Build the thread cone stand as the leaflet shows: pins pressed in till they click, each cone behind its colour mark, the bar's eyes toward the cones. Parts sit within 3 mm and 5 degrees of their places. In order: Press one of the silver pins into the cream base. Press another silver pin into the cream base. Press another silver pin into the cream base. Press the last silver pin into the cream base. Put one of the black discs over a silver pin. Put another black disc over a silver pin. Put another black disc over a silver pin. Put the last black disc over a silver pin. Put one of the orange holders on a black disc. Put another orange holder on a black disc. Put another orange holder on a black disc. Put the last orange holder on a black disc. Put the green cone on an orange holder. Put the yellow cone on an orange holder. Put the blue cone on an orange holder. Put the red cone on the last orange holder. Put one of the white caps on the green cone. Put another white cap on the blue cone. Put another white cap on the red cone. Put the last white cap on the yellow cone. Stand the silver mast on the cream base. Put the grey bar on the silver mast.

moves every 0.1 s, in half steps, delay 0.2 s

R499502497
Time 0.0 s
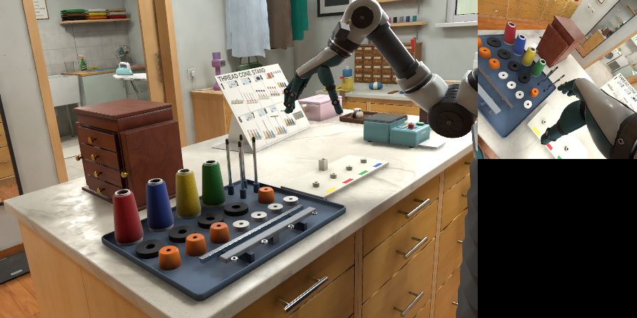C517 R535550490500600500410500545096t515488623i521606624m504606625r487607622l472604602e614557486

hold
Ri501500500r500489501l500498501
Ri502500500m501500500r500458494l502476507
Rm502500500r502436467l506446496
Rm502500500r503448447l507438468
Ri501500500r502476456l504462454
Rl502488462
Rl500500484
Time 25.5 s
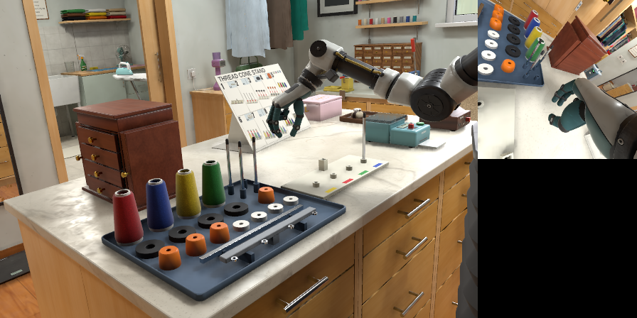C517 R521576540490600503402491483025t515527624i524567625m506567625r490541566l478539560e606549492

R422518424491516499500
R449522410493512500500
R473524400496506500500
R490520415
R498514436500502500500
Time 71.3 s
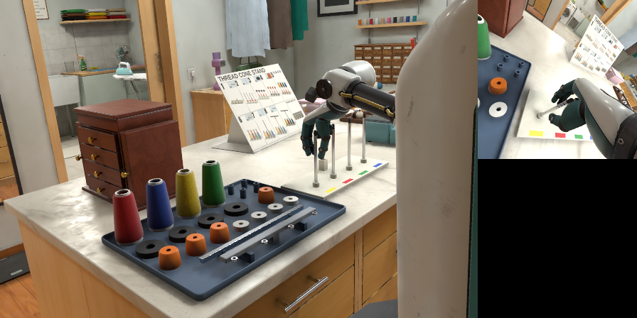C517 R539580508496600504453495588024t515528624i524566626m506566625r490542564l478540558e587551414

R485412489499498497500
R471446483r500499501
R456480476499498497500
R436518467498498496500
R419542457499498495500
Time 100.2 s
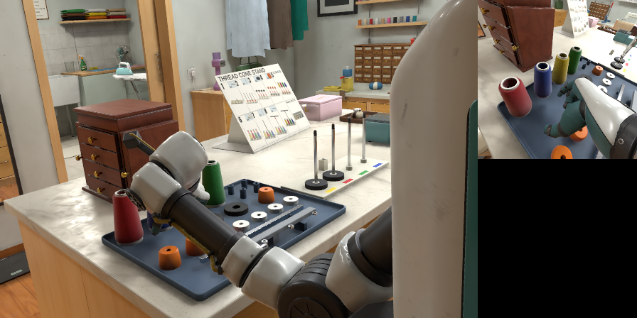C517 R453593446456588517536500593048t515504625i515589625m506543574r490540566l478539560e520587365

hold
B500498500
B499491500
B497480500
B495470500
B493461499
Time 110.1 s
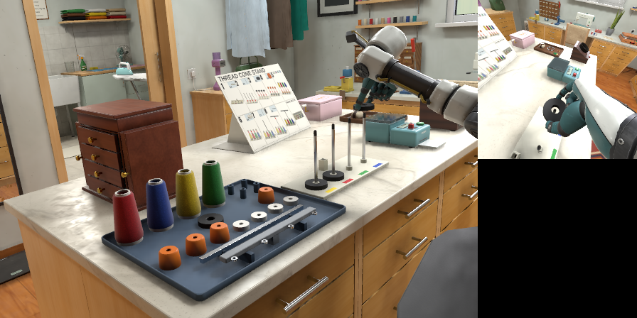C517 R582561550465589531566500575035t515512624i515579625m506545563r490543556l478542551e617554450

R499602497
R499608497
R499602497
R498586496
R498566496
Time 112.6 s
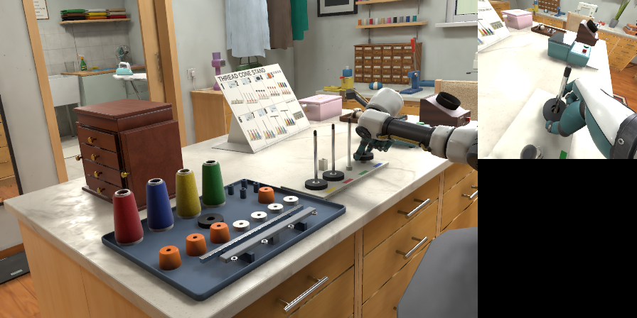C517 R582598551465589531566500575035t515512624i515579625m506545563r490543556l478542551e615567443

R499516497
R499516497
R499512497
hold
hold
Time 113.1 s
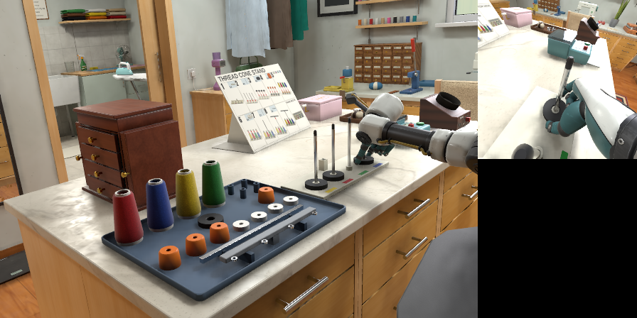C517 R582601551466589531566500575035t515512624i515579625m506545563r490543556l478542551e615569443

hold
hold
hold
R498502499
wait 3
Rt501507499i501492499
R499500497t499500500i500499500
Rt500498500i500502500
R499496497t500496500i500504500
R498474499t500492500i500510500m500499503r500499502l500499501
R498446499i500509500m500499507r500500504l501498505
R498414499t500497500i500506500m500498507r500499504l500499504
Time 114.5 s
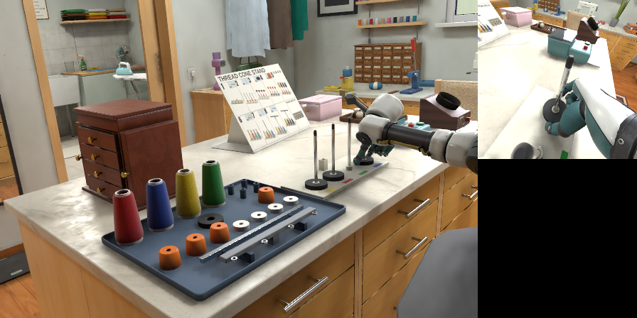C517 R582601551466589531566500575040t515508624i515582625m506545563r490543556l478542551e615569443

R499394497i500501500m500499507r500497504l501498504
R499384497m500500505r500497504l501499504
R498382496r500500503l501499504
R492388493500498500500r500501503
R484394488500496500500m500500501r500500502l500500502
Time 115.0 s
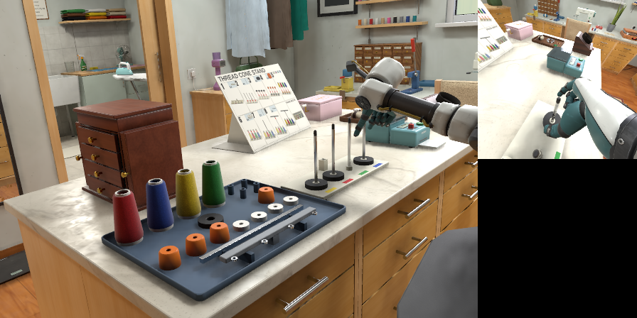C517 R582576551466589531566500575048t515504624i515589625m506543573r490540562l479539557e618560447

R470418476502492501500r500500502
R454444464501486503500
R435476448501480503500r500500501
R417494435501476503500
R410512428501474503500
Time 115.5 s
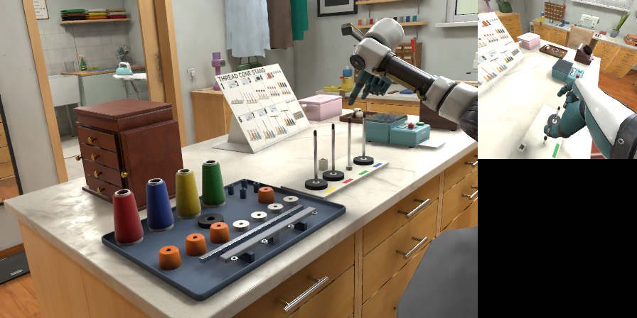C517 R574555545462588529561500579048t515504624i515589625m506544574r490541565l479539560e615554451

R409518430500472504500
R409522430500472504500
R408522427500472504500
R408522427500474504500
R407522429500472504500
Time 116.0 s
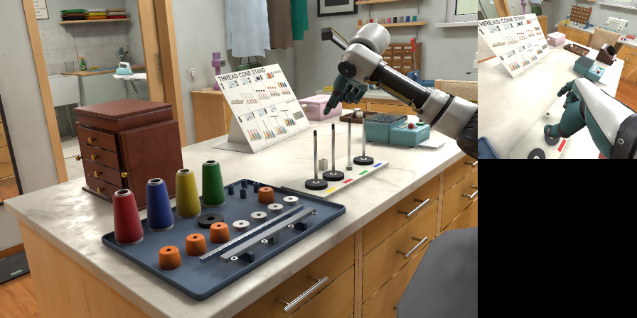C517 R554558529455587521543501590048t515504624i515589625m506544574r490541566l479539560e613561448

R407520429500472504500
R407520429500472504500
R409520430500474504500
R409520430501474503500
R408520427501472503500
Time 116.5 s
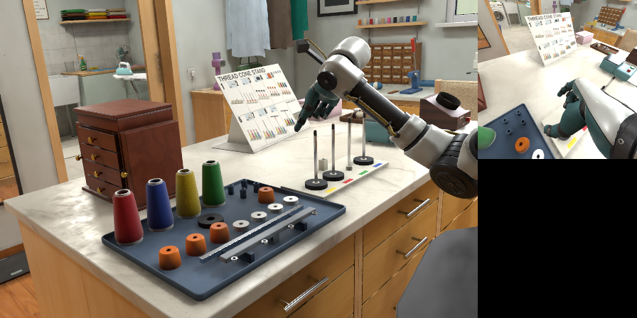C517 R527563509448585508518502598048t515504624i515589625m506544574r490541566l479539560e597574440

R408520427500472504500
R408520427501472505500
R407520429501474505500
R409522430501474503500
R409522430500474504500
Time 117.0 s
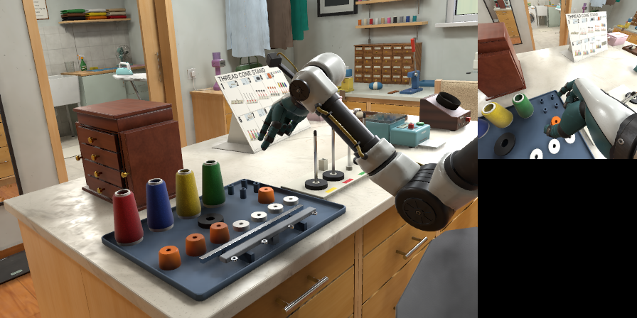C517 R503568491445583495493501600048t515504624i515589625m506544574r490541566l479539560e576583427

R412526429500474504500
R417532433500474504500
R435536448501480503500
R453544461501486503500
R468560472501490503500
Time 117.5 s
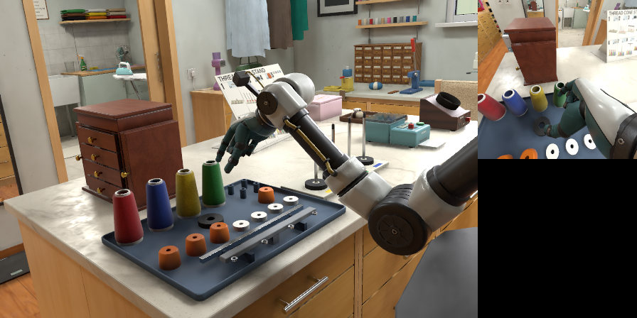C517 R481575473445581482471501596048t515504624i515589625m506544574r490541566l479539560e559585412

R474574478501492503500
R485572486
R493558491
R499534495
hold
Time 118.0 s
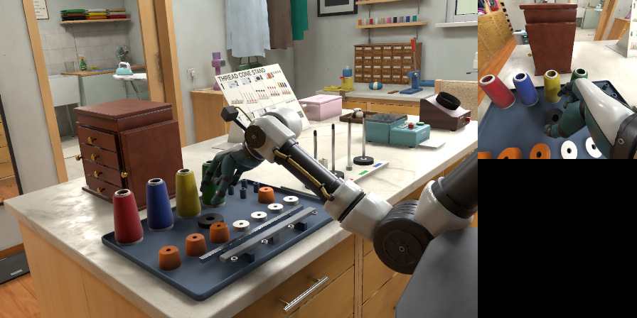C517 R474590468445581479464500593048t515504624i515589625m506544574r490541566l479539560e559589403

hold
R501500498
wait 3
R501518498501498498500
R501534498
R502544497
R502540497
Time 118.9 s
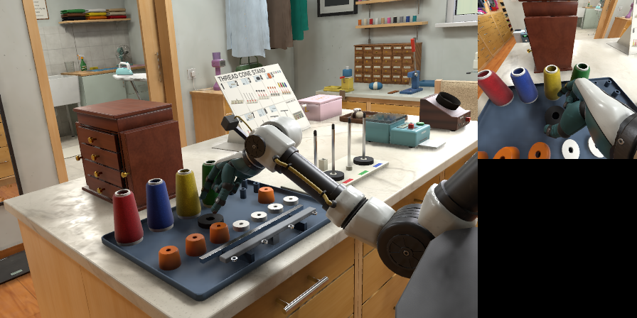C517 R473594468445581479464500593048t515504624i515589625m506544574r490541566l479539560e560590402

R502532497
R501522498
R499510497
R499504497
hold
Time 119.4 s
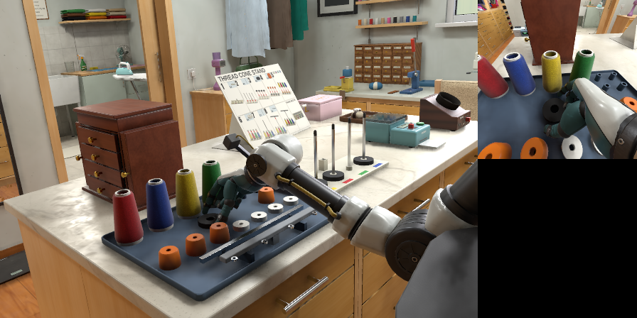C517 R474603468446581479464500593048t515504624i515589625m506544574r490541566l479539560e562592401

hold
Rt500506500i500495500
R501502498
Ri500495500
Rt500505500i500495500
Rt499505500i500495500
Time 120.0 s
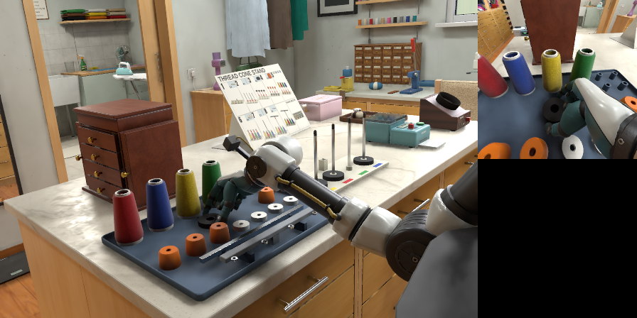C517 R474604468446581479464500593041t516509624i515585625m506544574r490541566l479539560e563592400

Ri500495500
Rt499499500i500499500
Rt499505500i500495500m500500499
Rt500510499i501489499m500500497r500500497l501500498
Rt500515499i501485499
Rm500500497r500500497l501500497
R499500497t500516498i501485498m500500497r500500497l501500497
R503488499m500500497
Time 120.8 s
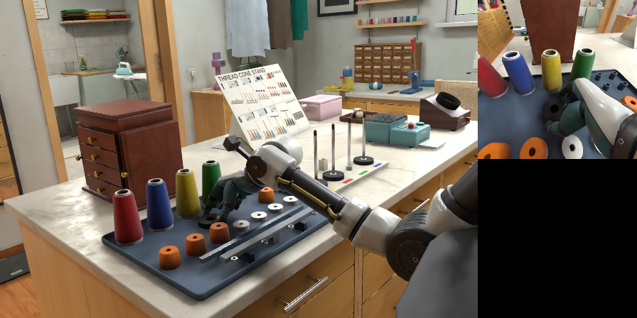C517 R474604468446581479464500593035t516512624i515580625m506544572r490541564l479539559e563592401

R508474502500502500500m500500497r500500497l500500498
R526460515502512501500m500500497r500500497l500500498
R546456529500522500500
R566452541500530500500m500500497r500501497l500501498
R579446551500538500500
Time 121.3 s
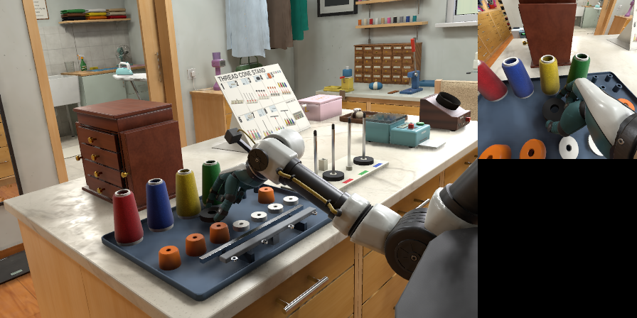C517 R476599469445581481467500594034t515513624i515580625m506544567r490540560l479539554e563592402

R584444554500540500500
R581444555500540500500t502515499m500501498r499501499l500501499
R581446555500540500500
R581446555501540498500
R581446555501540498500t501516498r500501499l500501499
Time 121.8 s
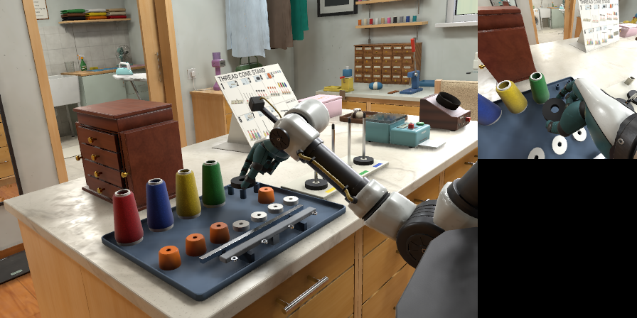C517 R495585483441581499498500600035t515513624i515580625m506544564r490541557l479540552e571592410

R581444555500540500500
R583444556500540500500
R581444555501540498500
R581444555501542498500
R580444554500540500500
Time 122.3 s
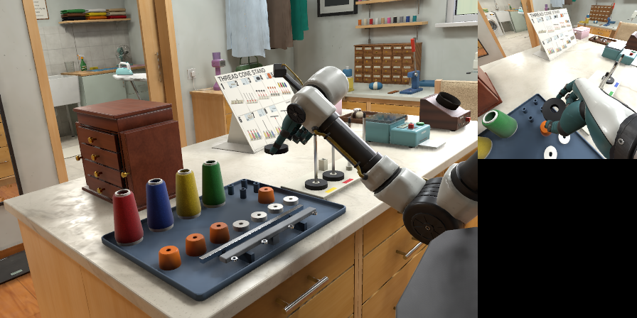C517 R517571499444581519533500594035t516513625i515580625m506545563r490542556l478542551e579587423

R580444554500540500500
R581444555501540498500
R581446555501540498500
R580444557501542498500
R579446556500540500500
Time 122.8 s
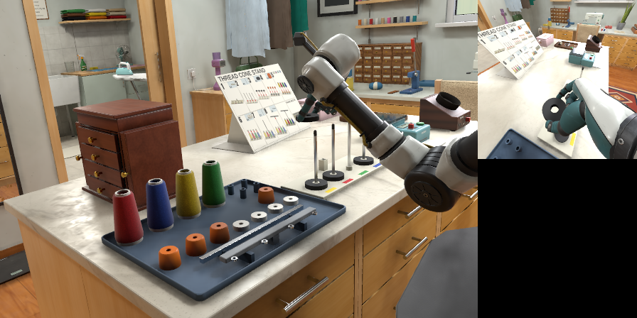C517 R538557514455581538564500577035t516513625i515580625m506545563r490542556l478542551e584576437

R579446556500540500500
R575460551500538500500
R569476548501536498500
R553508536501528498500
R537538524501520498500
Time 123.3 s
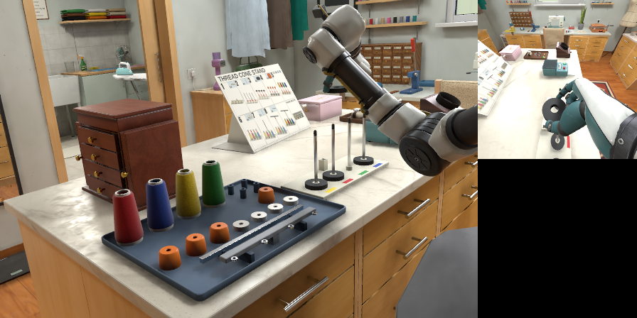C517 R559543530471581551587500549035t516513625i515580625m506545563r490542556l478542551e585563447

R521578512500512500500
R507600504
R501614498
R500608496
R500606496
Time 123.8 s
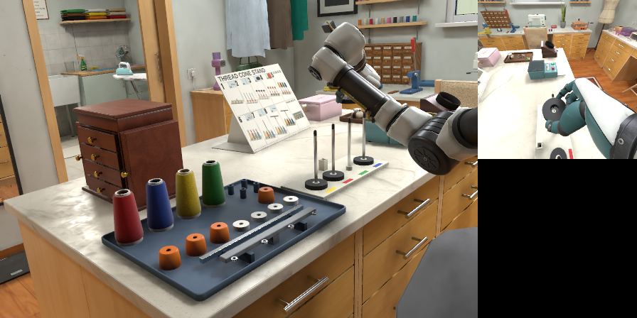C517 R568556536480581554594500535035t516513624i515580625m506545563r490542556l478542551e590565446

R498606496
R499606497
R499602497
R499584497
R499562497
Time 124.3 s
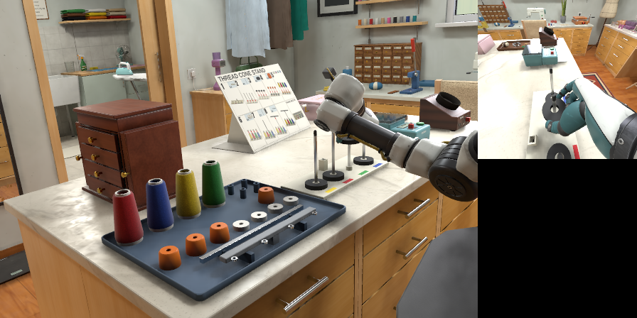C517 R568584536480581555594500535035t516513624i515580625m506545563r490542556l478542551e597576439

R499534497
hold
hold
hold
hold
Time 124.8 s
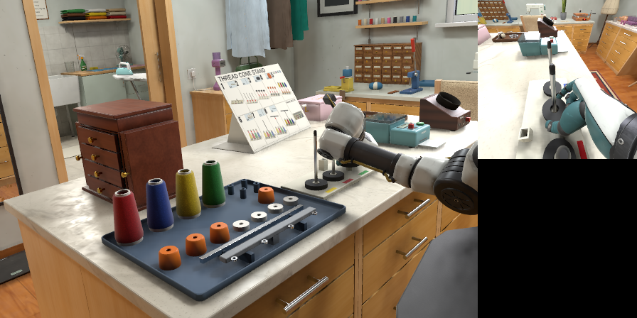C517 R568598536480581555594500535035t516513624i515580625m506545563r490542556l478542551e597580435

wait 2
R499502497
R498504496
R498506496
R498506499
R498508499
R499510497
R499516497
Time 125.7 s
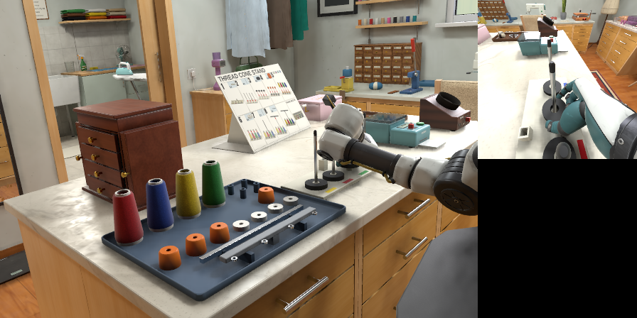C517 R568598536479581555594500535035t516513624i515580625m506545563r490542556l478542551e597580435

R499518497
R499514497
hold
hold
hold
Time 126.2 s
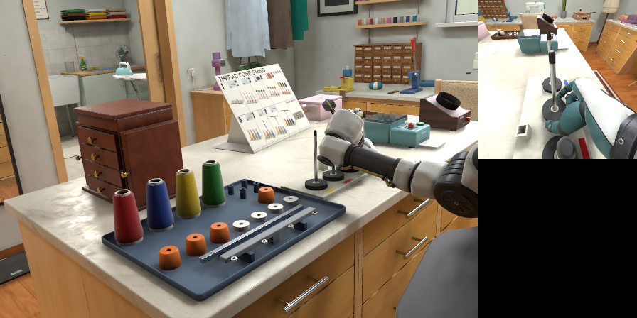C517 R568602536479581554594500535035t516513624i515580625m506545563r490542556l478542551e596581434

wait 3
Rt500508499i500492499
R501500498t499500500i500499500
Rt500498500i500502500
R498496499t500496500i500504500
R498474499t500494500i500507500m500499503r500499502l500499501
R498444499m500500506r500497503l501497503
R499412497t500498500i500503500m500500506r500498506l501498505
R499394497m500500506r500499504l501499503
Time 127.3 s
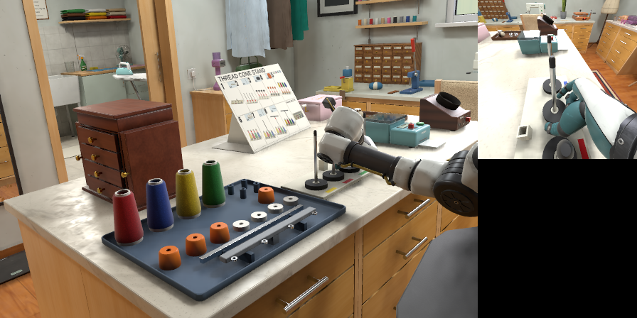C517 R568600536480581554594500535041t516508624i515584625m506544563r490542556l478541551e597580434

R501382498m500499505r500500503l500500502
R499382497t499500500m500499504r500500502l500500502
R491384492500498500500m500500503r500500502
R479392485499496497500r500500502
R459422471499494497500r500500502l501500502
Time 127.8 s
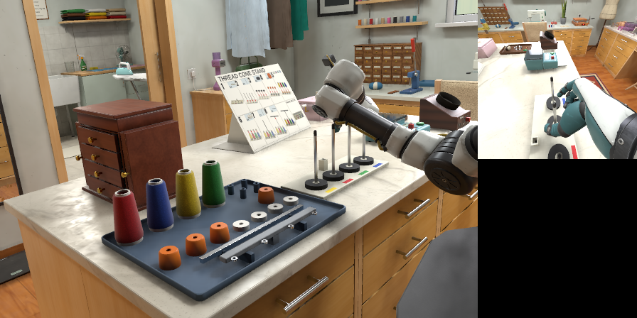C517 R568573536479581555594500535045t515506624i515587625m506543573r490540562l478539556e595572442

R439454457497490498500r500500502
R420492446495486497500r500500502
R409516437495484497500l500500501
R404530434495484497500
R405532433497484498500
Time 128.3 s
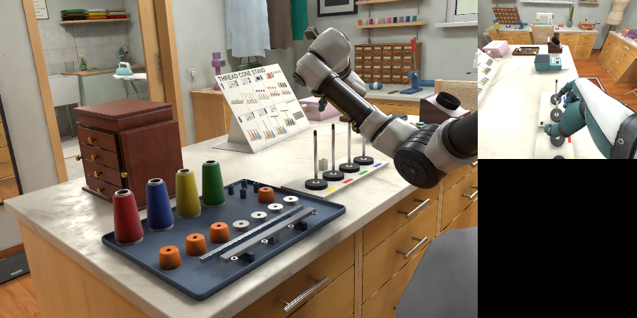C517 R553557526477583550590499543045t515506624i515587625m506544574r490540565l479539559e581569442

R407532434497484498500
R407534434495484497500
R406534435495484497500
R407534436495484497500
R414542440495486497500
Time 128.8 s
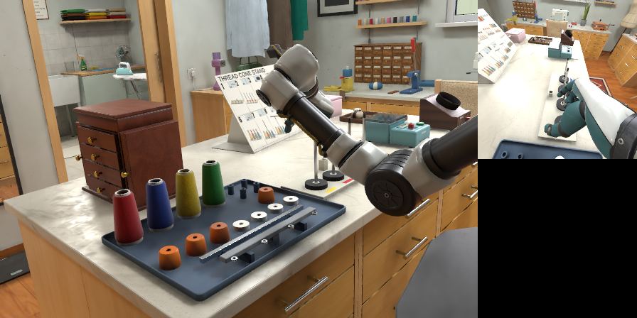C517 R529565509472586543583499556045t515506624i515587625m506544574r490540566l479539559e563575428

R426546448497486498500
R449546461
R469540475497494501500
R476554481497496501500
R478570482498496499500
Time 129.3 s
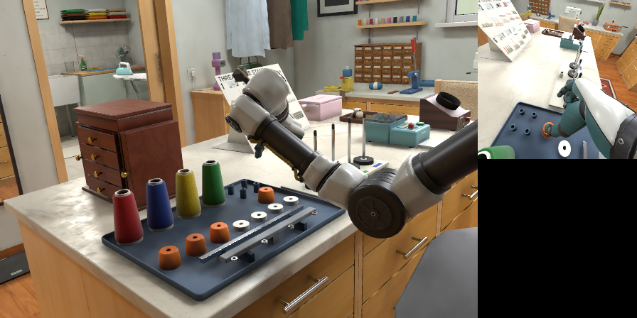C517 R510576497470588537577499564045t515506624i515587625m506544574r490540566l479539559e551578414

R485572486500496500500
R494558494
R499534497
hold
R500500496
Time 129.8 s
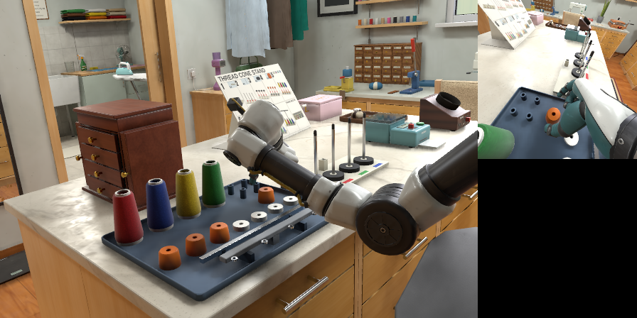C517 R506591494469588535575500566045t515506624i515587625m506544574r490540566l479539559e553583408

hold
hold
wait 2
R501510498t500504500i500495500
R501522498
R499532497t500504500i500495500
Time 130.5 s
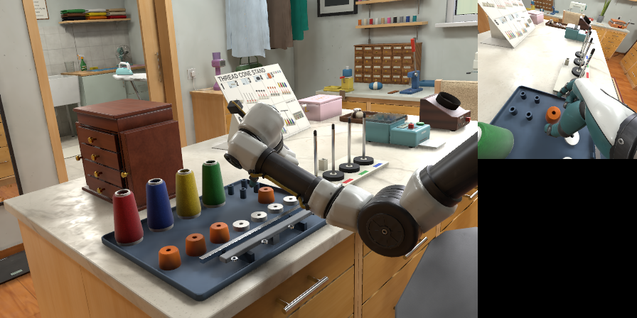C517 R506592494469588535575500566045t515506624i515587625m506544574r490540566l479539559e553584408

R499534497t500504500i500496500
R499530497t500504500
R502524497t500502500i500497500
R502516497t501507499i501492499m500500498r500501498l500500499
Rt500501500i500498500m500499500r500501500l501500500
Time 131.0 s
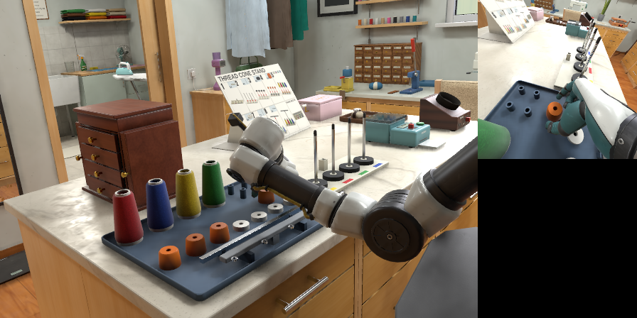C517 R506598494469588535575500566036t515512624i515581625m506544574r490540566l479539559e555585407

Ri500502500m500500501r500500501l500500501
Rm500500501l500500501
Ri500503500
hold
hold
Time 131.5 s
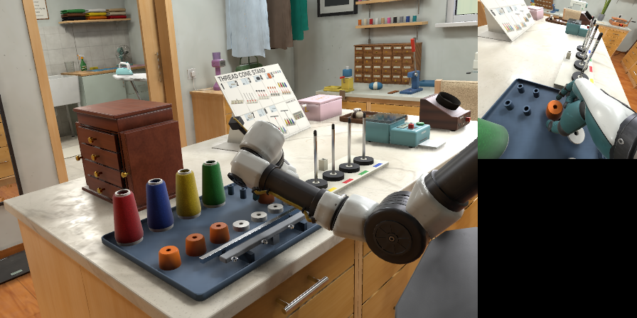C517 R506601494469588535575500566033t515514624i515579625m506543575r490540566l479539560e556586406

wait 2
Rt500506500i500495500
hold
Ri500495500
Rt500504500i500495500
Rt500504500i500495500
Rt500504500i500495500
Rt500504500i500495500
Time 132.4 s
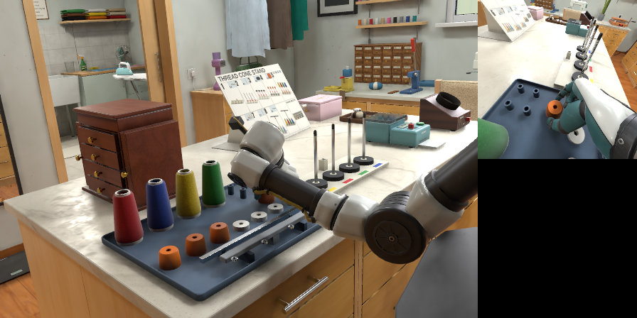C517 R506600494469588535575500566025t515520624i515574625m506544574r490540566l479539560e556586406

Rt500503499i500497499r500500499
Rt501509498i501492498m500500497r500500497l500500498
Rt501514497i501487497l501500497
Ri501487497m500500497r500500497
R502496497t501514497i501486497m500500497r500500497l501501497
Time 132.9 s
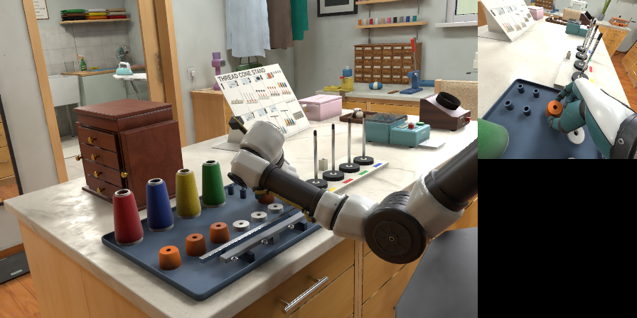C517 R506600494469588535575500566021t515522624i515571625m506544574r490540565l478539559e556586406

R502476497i502486497m500500497r500500497
R501448498m500500497r500500497l501500498
R498418499m500500497r500500497l500500498
R501400498
R508396502m500500497r500501497l500500498
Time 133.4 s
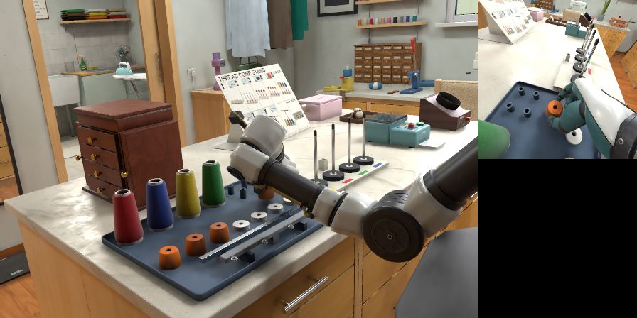C517 R506596494469588535575500566019t515523624i515570625m506544569r490540561l479540555e555585407

R514402508
R522424513500498500500m500500497l500501498
R529444517500496500500
R545458531498494499500m500501498r499501499
R561460545501492498500
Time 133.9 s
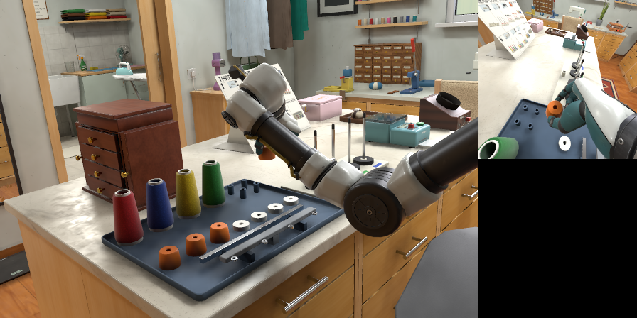C517 R509571496468588535574500567019t515523624i515570625m506544565r490541557l479540552e549577414

R577470555501490498500r499501499l500501499
R586478560500488500500
R591482563500488500500
R589484562500488500500
R588484563502488501500
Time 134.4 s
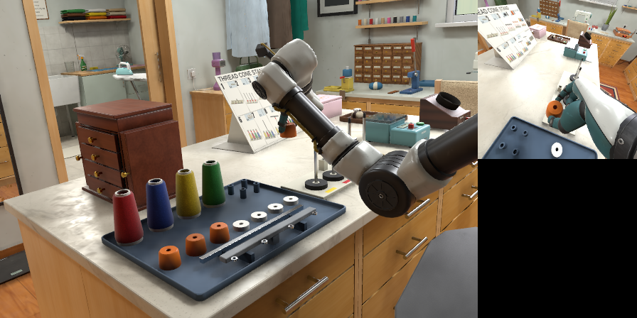C517 R525563508466589532569500572020t515523624i515570625m506545563r490542556l478542551e562575429

R588484563502488501500
R590484564500488500500
R589482562500488500500
R589482562500488500500
R589484562500488500500
